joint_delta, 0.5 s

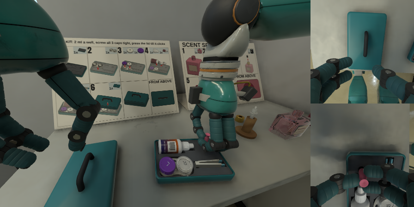R joints 76 66 -69 129 81 -84 -93, 338 -177 30, -9 1 -100, -99 12 9, 2, tips 0 -10 130, 12 10 131, -12 7 130. L joints 146 44 -125 132 -72 41 4, 316 76 117, 0 1 -100, -1 -100 -1, 30, tips 0 24 146, 12 -23 147, -12 -23 147. Torso joints 446. Base. Head -14 26. Camera 194 -23 217, 87 -22 -44, -25 -97 0

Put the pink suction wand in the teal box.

R497499498499496502500498t500501500i500497498m500501500 L500500500500500500500501t500500500i500501500m500501500 E500499
